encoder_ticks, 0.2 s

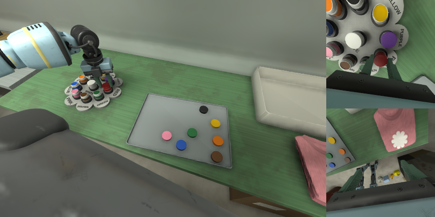R joints 146 65 -98 121 -69 100 -123, 394 -303 1083, 0 0 -100, 0 -100 0, 110. L joints 111 72 -90 93 -92 85 -122, 490 474 904, 0 0 -100, 59 -81 0, 36. Torso joints 417. Base. Head 25 52. Camera 177 32 1317, 56 26 -78, 42 -91 0
3707,2788,928,3430,1261,3181,652,110,3306,2862,1026,3107,1002,3021,656,36,417,0,0,2048,2332,2636

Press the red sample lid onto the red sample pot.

3707,2788,928,3430,1261,3181,651,110,3303,2862,1025,3107,1001,3017,656,47,417,0,0,2048,2331,2636
